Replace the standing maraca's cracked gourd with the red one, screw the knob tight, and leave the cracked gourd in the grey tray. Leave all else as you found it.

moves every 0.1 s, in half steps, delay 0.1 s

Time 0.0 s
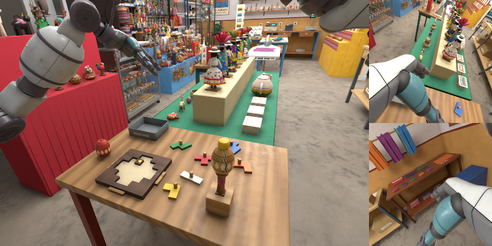C527 R574516304569562538542508410119t521487652i530630654m506630655e558444211 L470536433570568477497471404119t521513652i530370654m506370654e347565391

hold
B495500500
B482500500
B466500500
B455500500
B456500500
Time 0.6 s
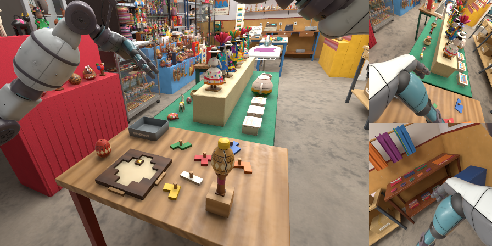C527 R570516298569562537542508409119t521487652i530630654m506630655e555444206 L467538427569568477497470405119t521513652i530370654m506370654e344565385

B468500500
B486500500
hold
hold
hold
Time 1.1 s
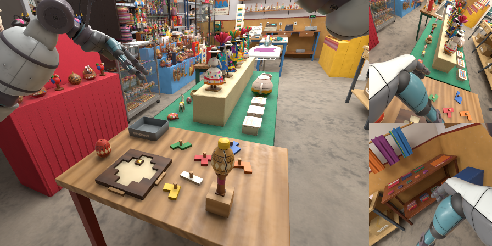C527 R563515285569561538542509410119t521487652i530630654m506630654e548444193 L460536414570568478498471404119t521514652i530370654m506370654e338565373

hold
hold
hold
hold
hold
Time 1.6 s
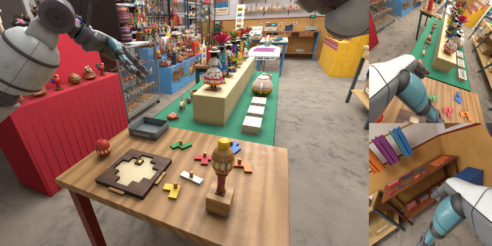C527 R564515286569561538542509410119t521487652i530630654m506630654e548444194 L461536415570568477497471404119t521514652i530370654m506370654e338565374

hold
hold
hold
Ri501500500m501500500
Ri503500500m502500500
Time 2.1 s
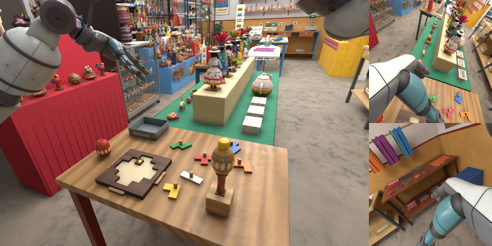C527 R564515287569562538542508410119t521487652i530630654m506630654e548444194 L461536416570568477497471404119t521514652i530370654m506370654e338565374

Ri503500500m503500500
hold
hold
hold
hold
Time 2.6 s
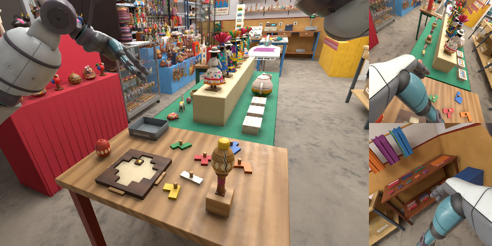C527 R564515287569562538542508410119t521486652i533629654m509630654e548444194 L461536416570568477498471404119t521514652i530370654m506370654e338565374

hold
hold
Li501500500m501500500
Li503500500m502500500
Li503500500m503500500
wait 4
R499502504503502504500i501499501 L502502498i501501501
R490508522509516517500t500503501i501494501m500496500e497478529 L505508483502502500500t500497501i501506501m500504500
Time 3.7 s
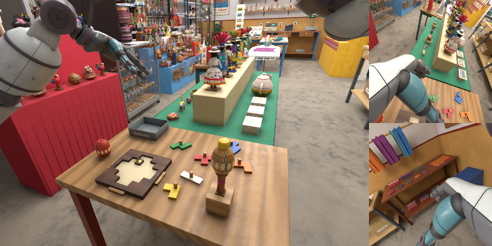C527 R564515287569562538542508410119t521486652i533629654m509630654e548444194 L461536416570568477498471404119t521514652i533371654m509370654e338565374

R482514544518530533500t500507501i500490501m500493500e497474551 L512516467506506499500t500493501i500510501m500507500
R471518564522540543500t500510501i500490500m500490500 L516526454508510499500t500490501i500510500m500510500
R467522573523544547500t500510500i500494498m500490500 L519530450508512499500t500490500i500506498m500510500
R462522578521546547500t500510500i500494499m500489500 L522528441510512498500t500490500i500506499m500511500
R456522581519546545500t500510500i500493500m500489500 L524532434512512498500t500495500i500503500m500505500
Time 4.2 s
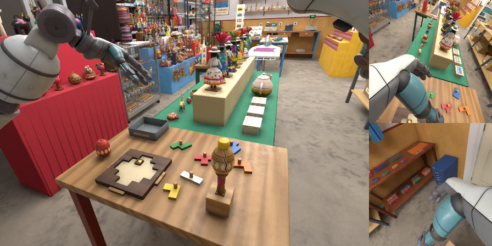C527 R559520298561573531512529405100t522497653i534616655m509619654e548440208 L464541407569569477492475403100t522503653i534384655m509381654e337569371

R451524584518548543500t500510500i500491500m500489500 L524534432512512498500t500495500i500505500m500505500
R447526587516550544500t500511500i500490500m500490500 L524534434510514498500t500496500i500502500m500502500
R445526588514552542500t500511500i500489500m500490500 L524532434509514496500t500484500i500507500m500507499
R445528588512554541500t500499500i500499500m500499500e508522574 L524534432509514496500t500498500i500502500m500502500
R443530586509556539500t500509500i500495500m500495500 L524534432510514498500t500492500i500505500m500505500
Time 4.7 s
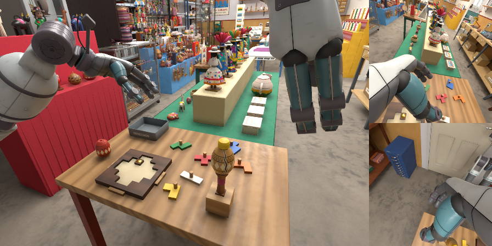C527 R545527319542589519458538417068t522514653i534602655m509602654e548438230 L470549390567570476481485403081t522491653i533391655m509390654e336577365

R442532582509556539500t500499500i500498500m500498500 L524532434510512498500t500506500i500498500m500499501e496520478
R441536576507556535500t500503500i500495500m500495500 L524530434509512496500m500499500e498520478
R444538569504558534500t500502500i500499500m500499500 L521530437507512497500
R446544561500560535500t501517498i499492499m500493498 L521530439507514497500t500502500
R453546552500560533500t500501500i500499500m500499500e520548519 L521526447508512499500
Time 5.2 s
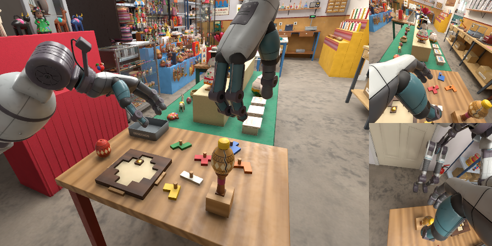C527 R530536338521598507415521452060t521517653i534597655m509598655e550445247 L476557373566571475470494405081t522493653i533391655m509391654e336583359

R462550536497554529500t500501500i500499500m500499500 L518522454506510499500
R473544521498546523500t499494501i501503501m500502501 L513518463506508499500
R485528509499528514500i500501500 L506510479
R492510501501512508500t500498500
L498500500
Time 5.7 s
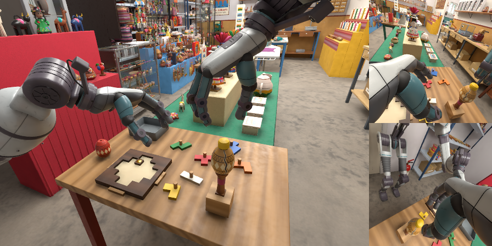C527 R520546347501600499400501493055t521521654i534596655m509596654e553454250 L480562363565572474463500407082t521493653i533391655m509391654e337587355

hold
R502502500
hold
R502502500
R502502500
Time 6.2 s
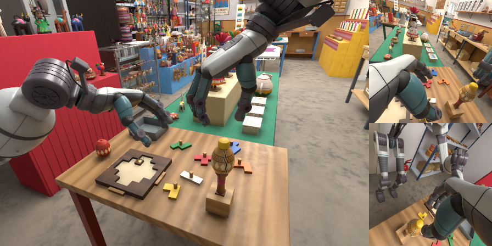C527 R520546347500600500400500494056t521520653i533596655m509596654e554454249 L479562363565571474463500407082t521493653i533391655m509391654e337587355

hold
hold
hold
R504518501500532500500t500504500i500497500m500497500
R506536501500566500500i500498500m500498500
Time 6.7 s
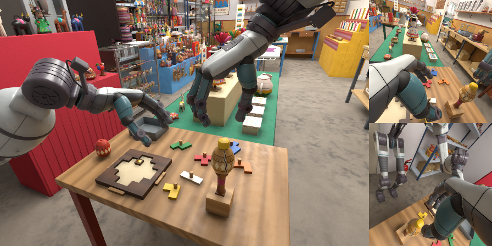C527 R520547347500600500400500495056t521520653i533596655m509596654e554455249 L479562363565571474463500407082t521493653i533391655m509391654e337587355

R508548499500584500500t501516497i500493499m500493498e514502434
R508546499502584500500t500502500i500498500m500498500
R504542499502580502500t500506500i500496500m500496500
R502538502502574502500t499495501i500501500m500501501
R500532500502562500500i500501500
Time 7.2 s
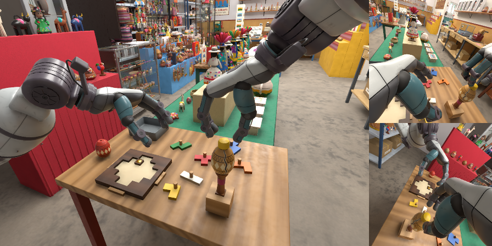C527 R522558347500600499421500561040t522529653i533590654m509590654e555452237 L480562363565571474462500407082t521493653i533391655m509391654e337587355

R500524500502548500500
R500512500502528500500t500498500
R500506500502512500500
hold
hold
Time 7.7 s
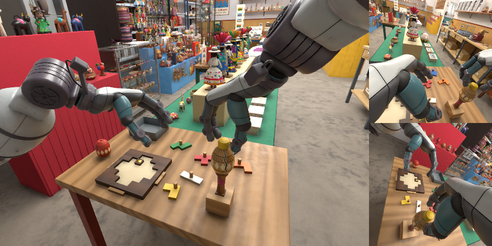C527 R522562347500600500442500581046t521525653i533591654m509591654e551444236 L479562363565571474463500407082t521493653i533391655m509391654e337587355

hold
hold
R498498500
R498498500
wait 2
R500500498t500501500i500499500m500498500
R499502496t500505500i500496500m500495500
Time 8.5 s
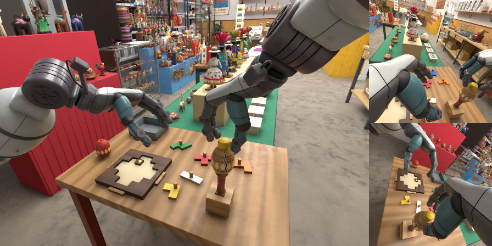C527 R521562347500600500442500581046t521525653i533591654m509591654e551444236 L479562363565571474463500407082t521493653i533391655m509391654e337587355

hold
Rt500504500i500496500m500495500
Rt500503500i500496500m500495500
Rt500503500i500496500m500495500
Rt500503500i500496500m500495500
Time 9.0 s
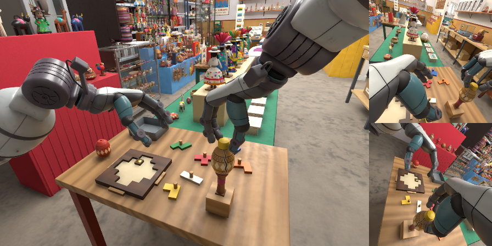C527 R521563346500600500442500581034t521530653i533586654m509584654e551444235 L479562363565571474463500407082t521493653i533391655m509391654e337587355

Rt500503500i500496500m500495500
Rt500504500i500496500m500495500
Rt500504500i500496500m500495500
Rt500501500i500496500m500498500
R500500500500498500500t500499500i500496500m500500499
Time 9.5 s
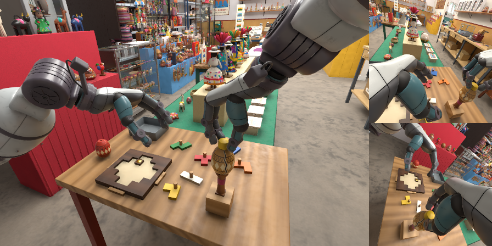C527 R521563346500600500442500581023t521535653i533579654m509577655e551444235 L479562363565571474463500407082t521493653i533391655m509391654e337587355

R500500500500484500500i500496500
R500500500500466500500i500496500
R502500500500434500500t500501500i500501500 L502500500
R502500502500408500500t501510498i500498499m500497499e530582539
R503502504498392500500t501519495i499493497m500493497
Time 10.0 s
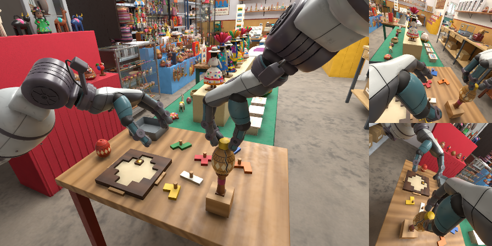C527 R521562346501600500424500565023t521533653i533575655m509578654e555452236 L479562363565571474463500407082t521493653i533391655m509391654e337587355

R501502504498390500500t502523493i498489496m499489496
R496502503498390500500i498489496e485528605
R496502501498390498500
R498502500498388498500e476526600
R500502502498388498500e476528590
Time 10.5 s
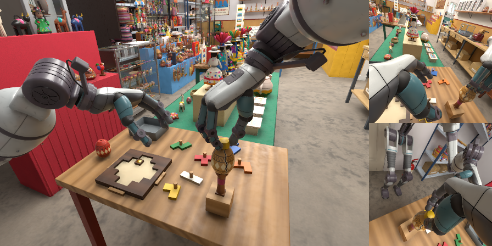C527 R522562346500600502403500475018t522537653i534575654m508576654e555463256 L480562363565572474463500407082t521493653i533391655m509391654e337587355

R500502502497390496500e472516580
R500502502497390496500
R498502500497388496500e465488563
R498502500497388496500t500521494i498489497
R500502500499390494500e479488530
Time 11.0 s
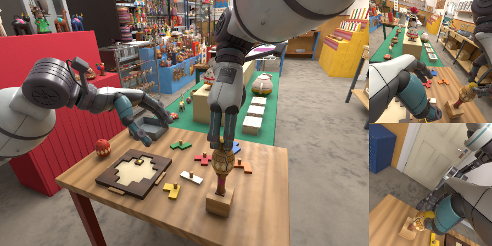C527 R522562347498600501467501406018t522537653i534575654m508576654e548465274 L480562363565572474463500407082t521493653i533391655m509391654e337587355

R500502502499390496500
R500504500499390496500e494486501
R498504500499388496500
R498504500501388496500
R500504502502388498500e512476457
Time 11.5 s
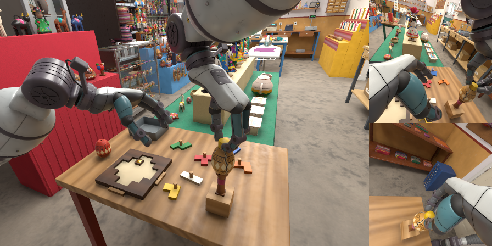C527 R522562347499600500559500419018t522537653i533574654m508576654e546461276 L479562363565571474463500407082t521493653i533391655m509391654e337587355

R500504500502390498500
R500504500502390498500e544518419
R500504500502388500500e551532401
R502504500502388500500e550528385
R502504498502388500500
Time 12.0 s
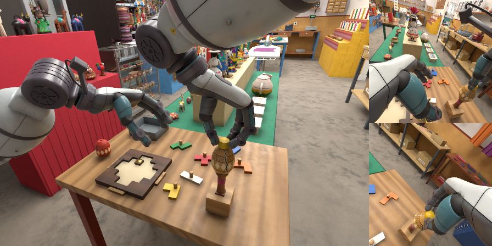C527 R522562347500600499600500504018t522537653i533574654m508576654e553461260 L479562363565571474463500407082t521493653i533391655m509391654e337587355

R500504498502390500500e537526373
R498504498502394502500
R500504498502398502500e525538385
R500504498502404502500
R500504498503410504500e500488433
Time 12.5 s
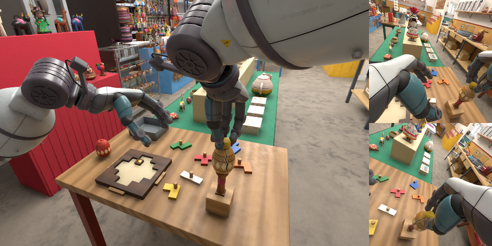C527 R522562347501600498555501583017t522538653i533574654m508576654e561466232 L479562363565571474463500407082t521493653i533391655m509391654e337587355

R500504500503422504500e484446468
R500504502502452502500
R500504502
hold
hold
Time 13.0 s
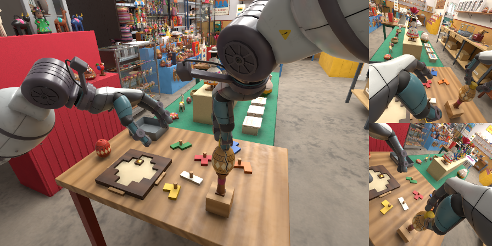C527 R521562347501600500506500600017t522538653i533574654m508576654e559459224 L479562363565571474463500407082t521493653i533391655m509391654e337587355

R500504498500502502500t500514496i499492497m500493497
R498504498500504502500t500504499i500498499m500498499
R498504498500510502500t500499500i500501500m500501500
R498504498500522500500
R498506498500550500500i499501500m500501500e514542510
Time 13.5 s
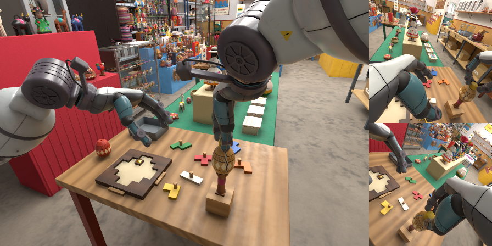C527 R521562347500600500509500600020t521536653i534575654m508577654e559460224 L480562363565571474463500407082t521493653i533391655m509391654e337587355

R500504500500576500500t501500500i500501500m500501500e517556527
R502504500500594500500t501497500i500504500m500503500
R500498502502602500500t500493500i500510500m500508500e487488596
R497498505502606498500t500492500i500512500m500509500
R496500503500610498500t500495500i500507500m501506500e467472630
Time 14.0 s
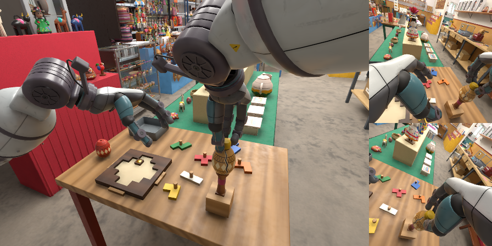C527 R522562347499600500568501574029t522532653i534581655m508582654e560466234 L480562363565572474463500407082t521493653i533391655m509391654e337587355

R496500503498612498500t500499500
R498502500498612498500e460488623
R498498500498612498500
R500500500496612499500e467512596
R498500500496612499500
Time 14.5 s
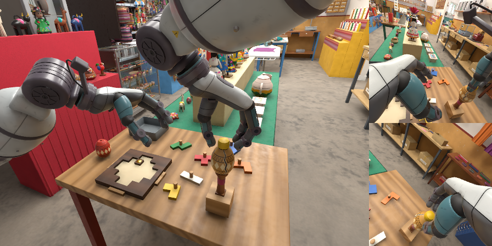C527 R522562347499600502599501486040t521528653i534588655m509588654e552462262 L480562363565572474463500407082t521493653i533391655m509391654e337587355

R498502500496612501500e479524563
R498500500498612500500
R500500500498612500500e493526530
R500498500498612500500
R500500498498612502500e510528498
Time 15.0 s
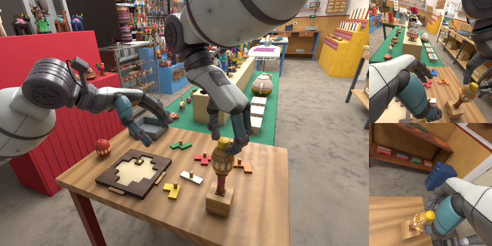C527 R522562347500600501543501410040t521528653i534588655m509588654e548467276 L480562363565572474463500407082t521493653i533391655m509391654e337587355

R500498500498612502500
R500500498498612502500e522522467
R500500500500612502500
R500500500501612504500e533514435
R500496502501612504500e534510422
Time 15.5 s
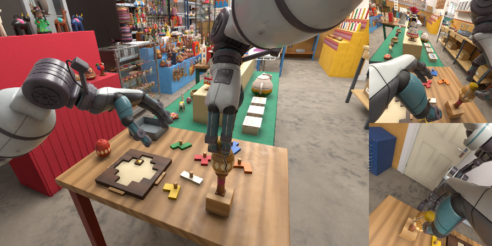C527 R522562346501600500457501410040t521528653i534588655m509588654e552472271 L480563363565571474463500407082t521493653i533391655m509391654e337588356

R500498500501612504500
R500500498500612502500
R500498500502612502500
R500498498503612504500
R498498498505614503500e516482387
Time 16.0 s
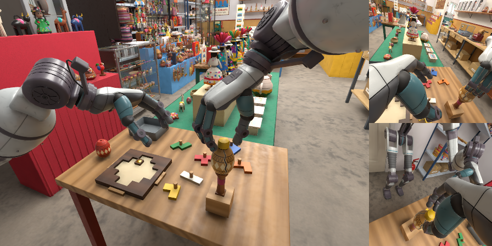C527 R522563347502600499400502495040t521528653i534588655m509588654e559471250 L480562363565571474462500407082t521493653i533391655m509391654e337587355

R498498498504608501500
R498496498504600501500
R498496500504586501500e484438446
R496496501505554503500
R496498501502522502500
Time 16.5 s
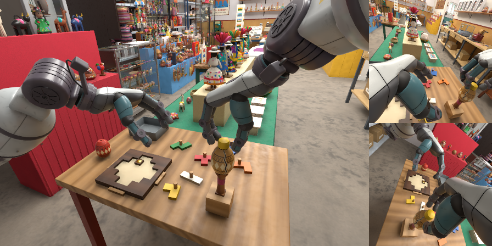C527 R522563346501600499429502570040t521528653i534588655m509588654e559461229 L480562363565571474462500407082t521493653i533391655m509391654e337587355

R500500500
hold
hold
hold
Rt500504500i500497500m500497500
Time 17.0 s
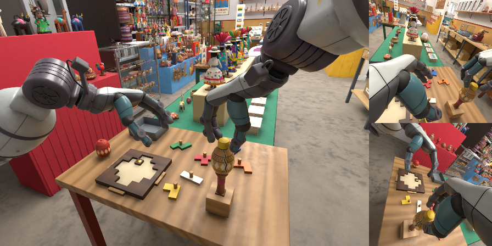C527 R521562346500600500441500581040t521528653i534588655m509588654e558458228 L480562363565571474463500407082t521493653i533391655m509391654e337587355

Rt500505500i500495500m500496500
Rt500505500i500495500m500496500
Rt500504500i500495500m500496500
Rt500504500i500495500m500496500
Ri500495500m500496500
